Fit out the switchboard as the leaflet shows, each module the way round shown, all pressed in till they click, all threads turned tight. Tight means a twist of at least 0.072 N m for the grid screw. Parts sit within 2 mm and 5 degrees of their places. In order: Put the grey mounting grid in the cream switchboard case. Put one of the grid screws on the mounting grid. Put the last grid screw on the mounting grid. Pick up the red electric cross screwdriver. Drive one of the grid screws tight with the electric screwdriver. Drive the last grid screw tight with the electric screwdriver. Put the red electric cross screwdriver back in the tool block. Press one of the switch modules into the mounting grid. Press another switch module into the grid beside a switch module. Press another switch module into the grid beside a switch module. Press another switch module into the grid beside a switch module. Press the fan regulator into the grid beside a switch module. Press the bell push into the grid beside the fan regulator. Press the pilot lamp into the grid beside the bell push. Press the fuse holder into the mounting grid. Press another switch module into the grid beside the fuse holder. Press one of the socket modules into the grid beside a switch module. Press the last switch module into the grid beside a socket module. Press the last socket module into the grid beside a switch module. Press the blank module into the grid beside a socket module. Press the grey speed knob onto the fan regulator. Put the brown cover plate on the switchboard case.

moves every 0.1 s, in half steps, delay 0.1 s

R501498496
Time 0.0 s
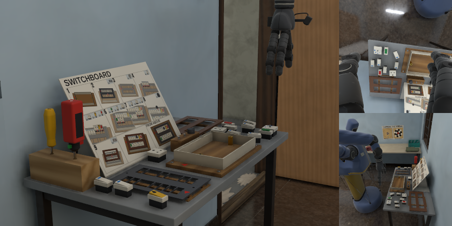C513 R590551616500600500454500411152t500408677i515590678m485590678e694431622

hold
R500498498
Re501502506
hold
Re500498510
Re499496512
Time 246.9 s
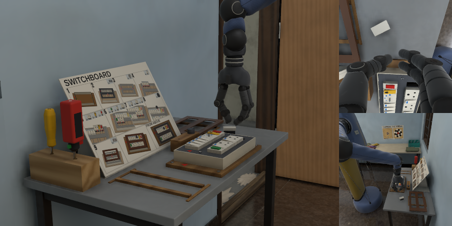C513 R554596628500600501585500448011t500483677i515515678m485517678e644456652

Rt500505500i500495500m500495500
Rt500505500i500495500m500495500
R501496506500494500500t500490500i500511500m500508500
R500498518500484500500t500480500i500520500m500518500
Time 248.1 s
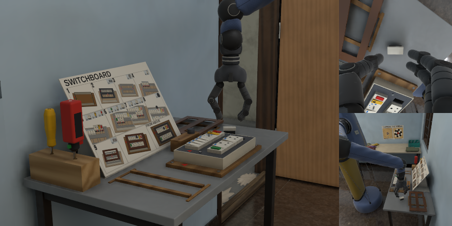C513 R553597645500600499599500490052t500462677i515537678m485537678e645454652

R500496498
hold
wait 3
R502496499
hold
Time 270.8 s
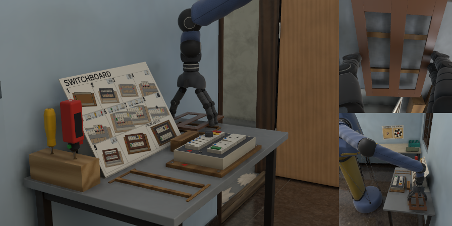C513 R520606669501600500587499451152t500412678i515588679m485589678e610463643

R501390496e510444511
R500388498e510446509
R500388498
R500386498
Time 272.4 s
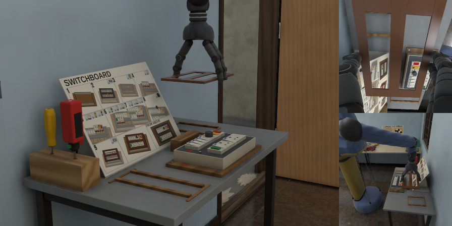C513 R526562640501600500587499450152t500412678i515588679m485588678e625435649

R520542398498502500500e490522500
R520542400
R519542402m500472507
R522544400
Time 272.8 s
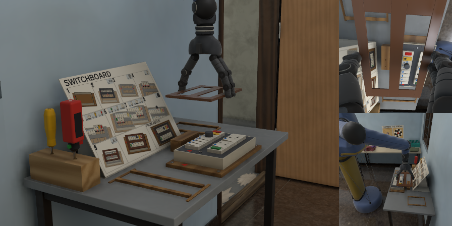C513 R529570621501600500586499449152t500412678i515588679m485588678e623440649

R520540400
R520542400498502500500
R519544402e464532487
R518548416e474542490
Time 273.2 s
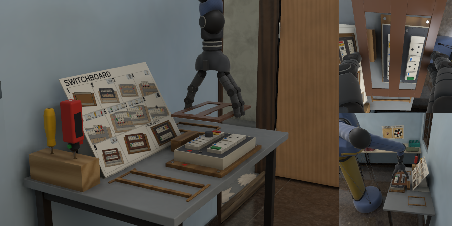C513 R534582597501600500586499448152t500412678i515588679m485588678e617448647

R513558437t500531505i500476505m500475505e482558490
R509562463i500491500m500492500
R504552484t500471492i500520493m500522493
R507538496t500467491
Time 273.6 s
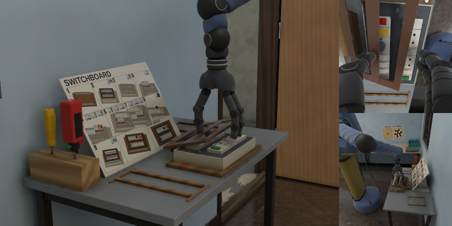C513 R536593586500600500585500448097t500442683i515562685m485560684e611457644

R500490502499500498500t500465489
R493468503499500498500t500482494
R496480499t500496499
Rt500504503
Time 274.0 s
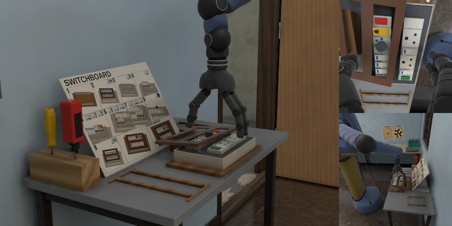C513 R536593586500600500586500448152t500405673i515584678m485584678e612458644

Rt500507503m500501500
Rt500506502
R494494507499502498500t500497500i500507499m500508499
R481490518497504495500t500489496i500514496m500513496
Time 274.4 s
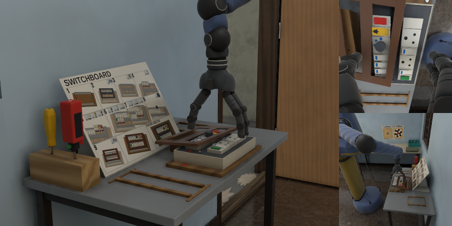C513 R536592586501600500586499448150t500412676i515585678m485585678e612458644

R468488529496506493500i500512496
R463490534494508492500
R460492538494508492500e477492493
R462496538494508492500
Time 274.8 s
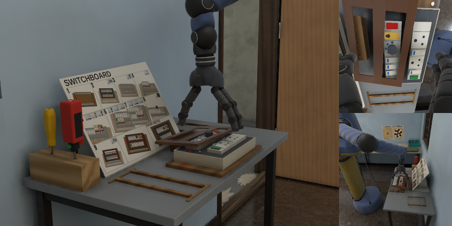C513 R529591593506600495582492444152t500401672i515597674m485597674e609457643

R465500535496506493500
R473502528496506493500
R481500518
R492498506
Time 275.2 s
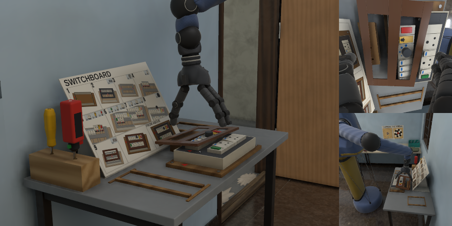C513 R522591601511599491579485441152t500401672i515598674m485598674e603456641

hold
hold
hold
R503520497
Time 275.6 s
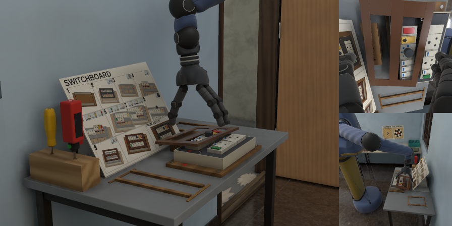C513 R521591601511599491579486441152t500401672i515598674m485598674e602457641

R505540495501500502500
R507542496
R505530497
R503514497
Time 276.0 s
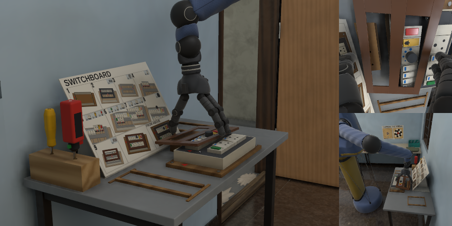C513 R522599601511599491579486440152t500401672i515598674m485598674e602461640

R501502496
hold
hold
Rt500507504i500495503m500496503
Rt500513504i500488504m500488504
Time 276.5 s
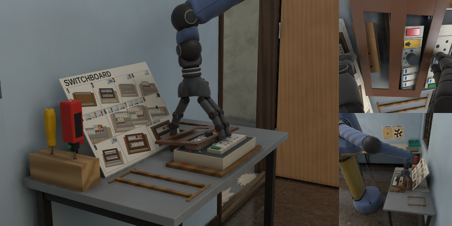C513 R522601601510599491579487440152t500401672i515598674m485598674e602462640

Rt500512504i500488504m500488504
Rt500505503i500496502m500496502
Rt500504503i500499501m500499501
Rt500508505i500496503m500495503
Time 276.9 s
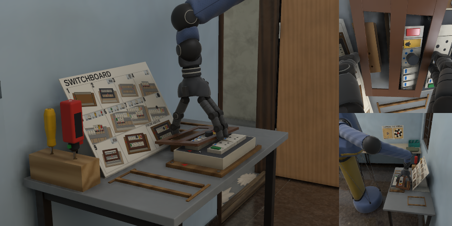C513 R522601601510599491579487440152t500409676i515589677m485590677e602462640

R501494496t500510504i500492503m500492503
R503484497t500512504i500490504m500490504
R503470497t500513503
R503456495t500514504i500491503m500491503e507474506
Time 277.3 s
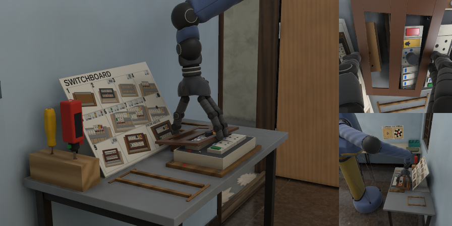C513 R522599600510599492579487441152t500410677i515589678m485589678e603461640

R506452491t500515504i500490503m500490503
R520460478503496503500i500489504m500488504
R534472463507492506500t500516505i500488504
R549484448508490508500
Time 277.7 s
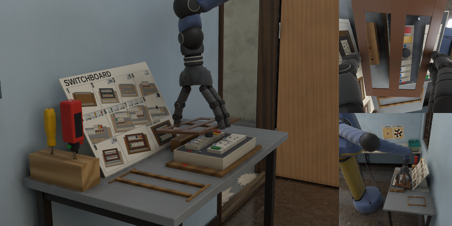C513 R523592599509599492580488441152t500411677i515589678m485589678e605456642

R555492441508490510500t500517505i500486504m500486504
R547512449506492508500
R530530468503494505500t500519505i500485505m500485505
R512538484501498502500e497522495
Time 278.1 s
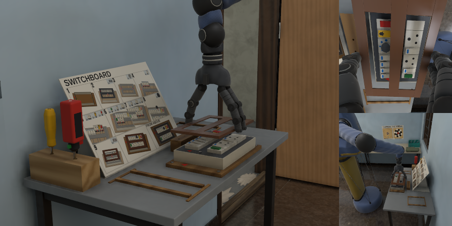C513 R534590588502600499585498447152t500411677i515589679m485589678e611457644

R503536495t500521505i500484505m500484505e493518494
R501522496t500522505i500483505m500482505
Ri500482505m500481505
Rt500523506i500481506
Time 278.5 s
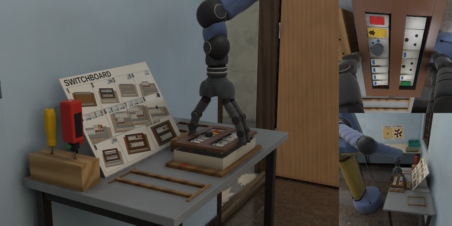C513 R536598586501600500585499447152t500412677i515589679m485589678e610460643

Rt500525506m500481505
R500498498i500481506m500480506
R498502500502498499500t500527507i500480506m500479506
R496508501
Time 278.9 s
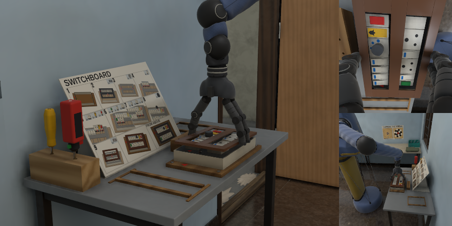C513 R536598586501600500585499447152t500411677i515588679m485588678e611460643

R496512499t500529507i500478506m500478506
R500512498
R502506499t500530507i500477506m500476507
Rt500531507i500476506
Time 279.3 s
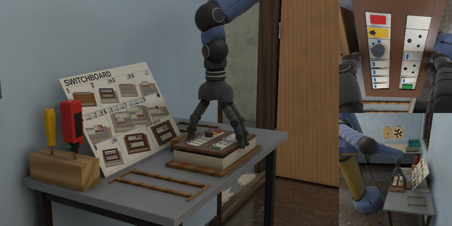C513 R535601586502600500586499448152t500412677i515588679m485588678e609462643

Rt500532506i500475506m500475506
Rt500533507m500474506
hold
Rt500534507i500474507
R500500498
R500502498
R500506498
R500510498
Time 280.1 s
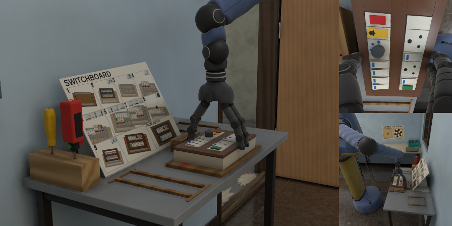C513 R535601586502600501586499448152t500412677i515588679m485588679e609462643

R500512498
R502514499
R502516499
hold
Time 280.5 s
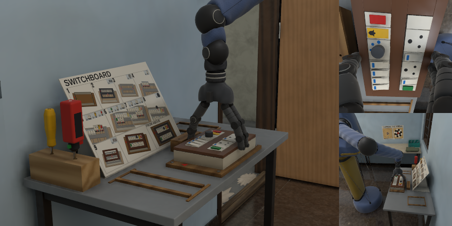C513 R535602586501600501586499448152t500412677i515589679m485589678e609463642

hold
hold
R502500499
R502490499
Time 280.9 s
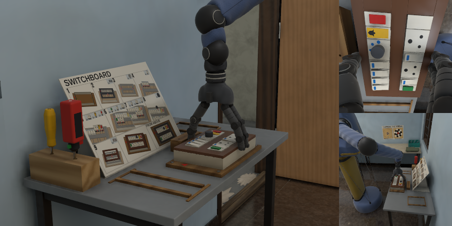C513 R535602586502600501586499448152t500412677i515589679m485589678e609463642

R502490499
hold
hold
R500494498t500517505i500487504m500487504
R500498498t500501500i500501500m500501500
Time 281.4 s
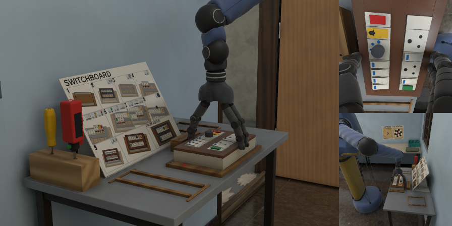C513 R535601586501600501585499448152t500412677i515588679m485589678e609462643

Rt500499500i500502499m500502500
R500494498t500498500i500503499m500503499
R500484498t500497499i500503498m500503498
R500470498t500491496i500508495m500507496
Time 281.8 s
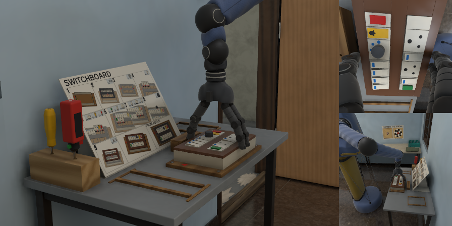C513 R535601587502600501585499448152t500409677i515591678m485591678e609462643

R501454496t500489494i500508495m500509495
R501440496t500491495e505468505
R500428498i500504498e508456508
R500424498i500502499
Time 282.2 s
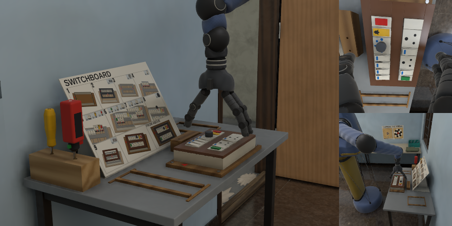C513 R536592586501600501586499448152t500400672i515599673m485599674e611457644

R499434498
R499454498
R501478496
R500492498
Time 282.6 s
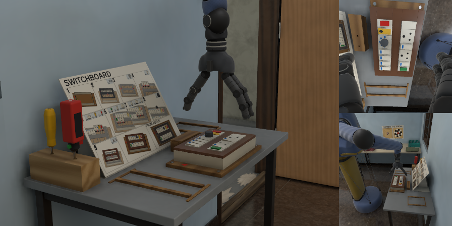C513 R535578586501600501585499448152t500398671i515600673m485600673e613450645

hold
hold
hold
hold
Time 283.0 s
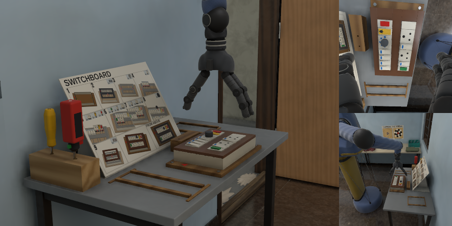C513 R535578586502600501585499448152t500398671i515600673m485600673e612450645

hold
hold
hold
hold
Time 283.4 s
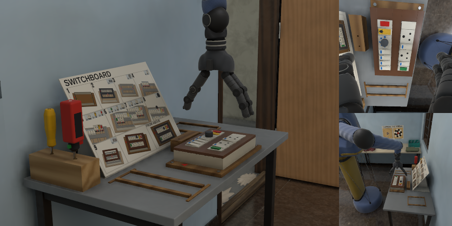C513 R535578586502600501585499448152t500398671i515600673m485600673e612450645

hold
hold
hold
hold
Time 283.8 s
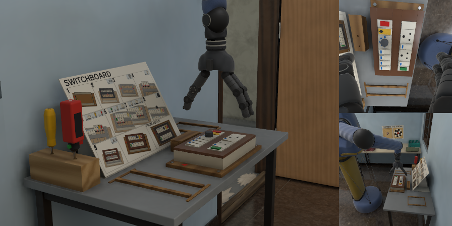C513 R535578586502600501585499448152t500398671i515600673m485600673e612450645

done
